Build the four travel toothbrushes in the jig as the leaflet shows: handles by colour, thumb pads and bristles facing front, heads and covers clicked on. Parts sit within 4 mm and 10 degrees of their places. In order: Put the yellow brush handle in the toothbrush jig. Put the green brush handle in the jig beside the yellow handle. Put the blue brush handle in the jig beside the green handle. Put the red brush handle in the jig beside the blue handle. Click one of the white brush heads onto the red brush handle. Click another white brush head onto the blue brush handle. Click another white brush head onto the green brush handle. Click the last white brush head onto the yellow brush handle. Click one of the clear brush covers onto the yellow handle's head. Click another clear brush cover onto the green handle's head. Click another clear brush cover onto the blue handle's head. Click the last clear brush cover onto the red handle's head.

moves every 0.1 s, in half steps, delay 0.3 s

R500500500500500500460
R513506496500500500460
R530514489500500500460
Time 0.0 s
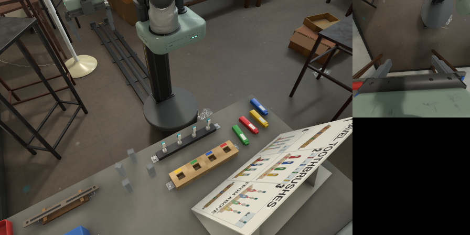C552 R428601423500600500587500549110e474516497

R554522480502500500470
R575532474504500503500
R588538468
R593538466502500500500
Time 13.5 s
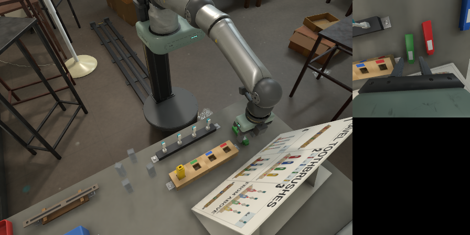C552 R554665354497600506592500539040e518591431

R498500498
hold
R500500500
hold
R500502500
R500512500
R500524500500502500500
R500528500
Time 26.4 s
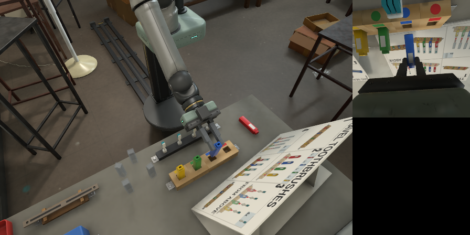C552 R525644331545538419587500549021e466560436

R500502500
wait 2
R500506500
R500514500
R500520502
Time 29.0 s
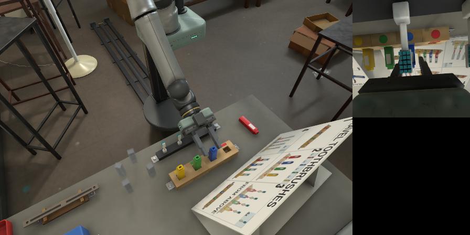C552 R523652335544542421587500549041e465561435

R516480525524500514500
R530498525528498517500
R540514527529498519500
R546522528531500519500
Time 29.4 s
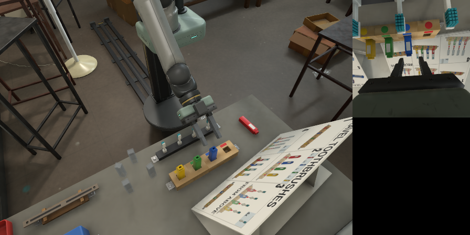C552 R524645340541557428587500550041e469551442

R548524528531500519500
R546524528531498519500
R548524528533498520500
R546524528533500520500
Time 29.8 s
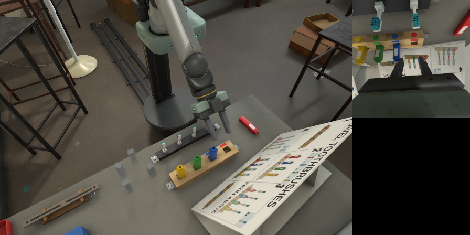C552 R533649346532577444586501551041e482549443

R546524528531500519500
R548524528531498519500
R548526528533498520500
R546526528533500520500
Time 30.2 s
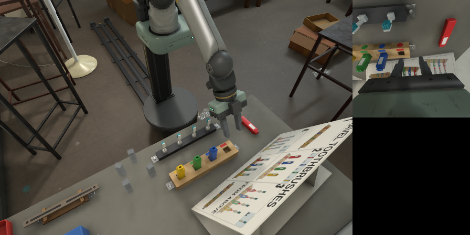C552 R544654352520592466586501552041e494553440

R546526528531500519500
R546524528531498519500
R546524528531498519500
R540522527528498517500
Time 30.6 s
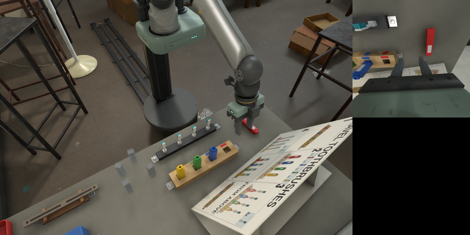C552 R554660359506599490585501553041e507566436

R533516522522498514500
R518510513515500508500
R507506505
hold
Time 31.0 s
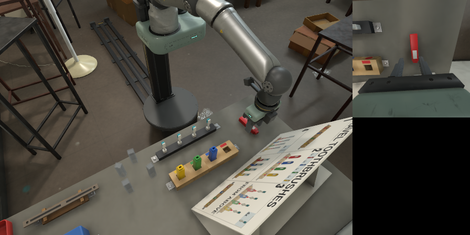C552 R563664364493599510584500554041e520586433

hold
hold
R498512500
R500524500
R500530500
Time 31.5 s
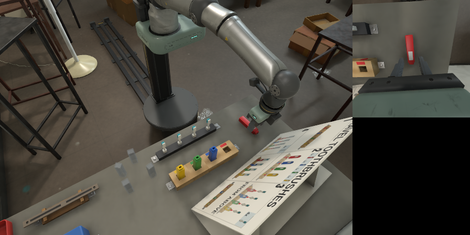C552 R564665365491599513584500554041e521590432

R500524498
R500514498
R500504500
hold
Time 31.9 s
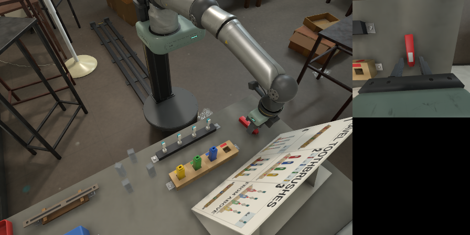C552 R564669365491599513584500554041e522593432

R500498500500500500460
hold
hold
hold
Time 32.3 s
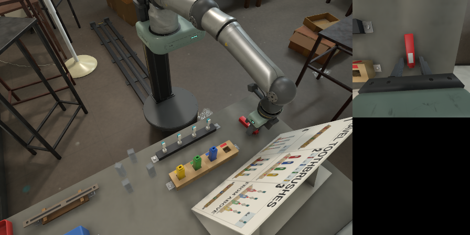C552 R564670365492599513584500554040e522594432

R500500500498500500500
R500490498492500497500
R500476498487500492500
R500458498480502487500
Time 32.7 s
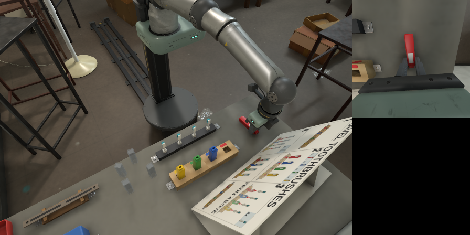C552 R564670365492599513584500554020e522593432

R502448498472502483500
R500442498471500481500
R500442498471500481500
R500444498469502481500
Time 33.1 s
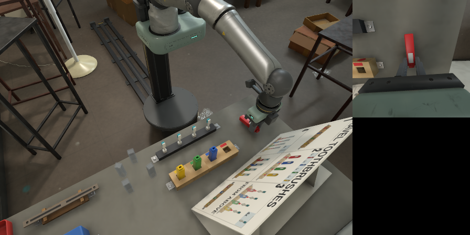C552 R564666364497600503585500553020e517579434

R497448495468502483500
R488458486470502483500
R479470476471500481500
R469480469471500481500
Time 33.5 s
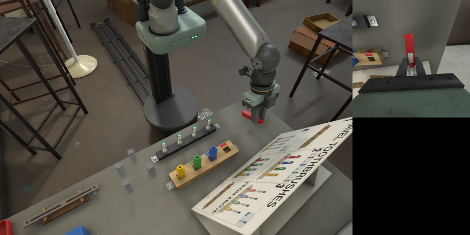C552 R564653364512597480585501553020e510557442

R461486463469502481500
R460492461468502483500
R460492461468500483500
R460492461471500481500
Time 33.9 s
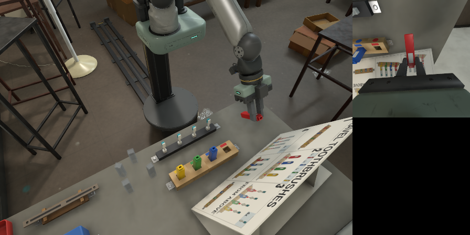C552 R559645358526586456586501551020e501546448

R458490461471502481500
R460492461468502483500
R462492461468500483500e484514483
R458492461469500481500
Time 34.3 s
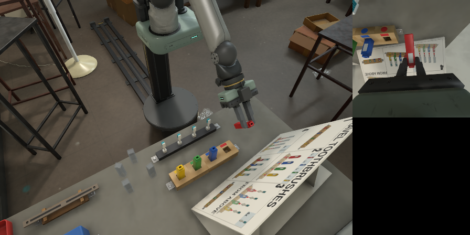C552 R550643349536569437586500551020e495545447

R461494465471502481500
R472508475472502483500
R488518486478500488500
R495516495487500494500
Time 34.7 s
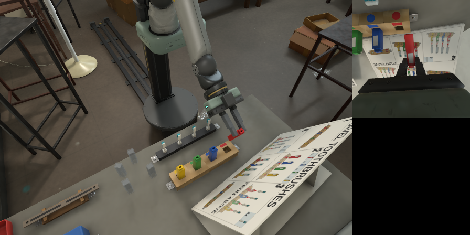C552 R541642341544547423587500550020e491549443

R498506500
hold
hold
R500508500
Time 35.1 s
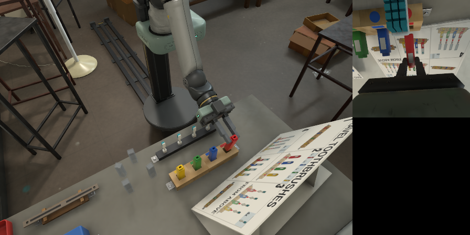C552 R538644338547532418587500549020e490554439

R500514502
R499520504
R497522506
R494522509506500501500
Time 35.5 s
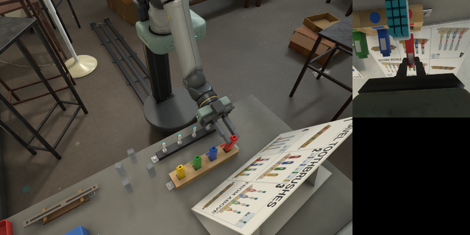C552 R538645338547533418587501549020e491555438

R492518513510500504500
R491524517513500508500
R491532517515500508500
R494518509
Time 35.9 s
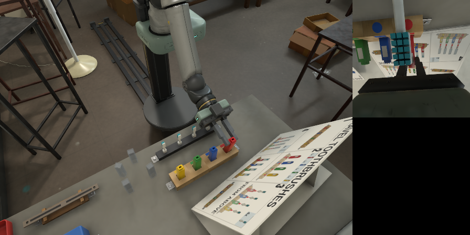C552 R537649339547533418587500549021e491557437

R497516506
R497512504
hold
hold
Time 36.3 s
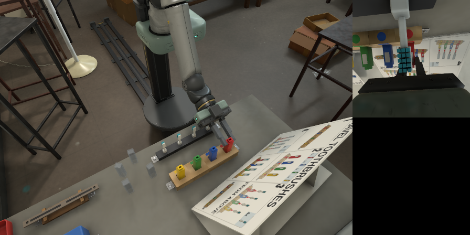C552 R536653341546539420587500550020e491557437

R497506504504500503520
hold
hold
hold
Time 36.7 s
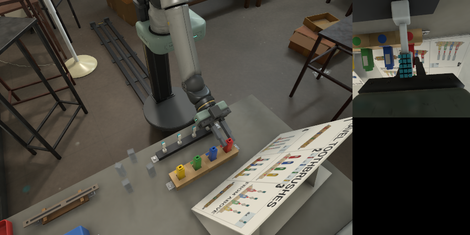C552 R536654342545540420587500549035e491557437

R500492502502500500500
R497480508506500503500
R492472515513500506500
R486470524518500511500
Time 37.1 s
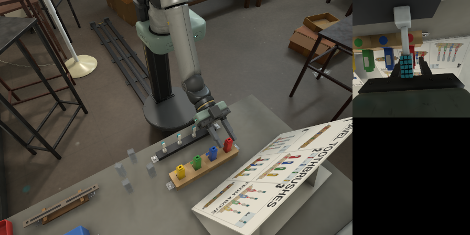C552 R536654342545541421587500550040e491556438

R483480530524500514493
R485500532528500515500
R480514533530500517500
R480518535530500517500
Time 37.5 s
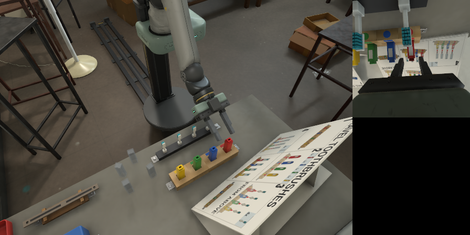C552 R533648347542554427587500549036e488547444

R480520535530500517500
R480522535530500517500
R480524533528500515500
R483528532522500512500
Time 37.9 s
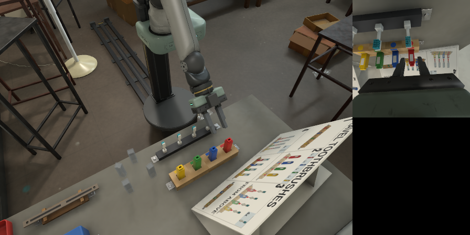C552 R529651354534572439587500549033e484544446

R483534528515500508500
R488542526509500506500
R489540520
R492530515
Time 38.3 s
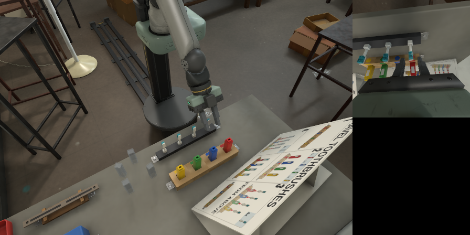C552 R525658361525585455587500549033e478545445

R494518509
R497508504
R500502500
hold
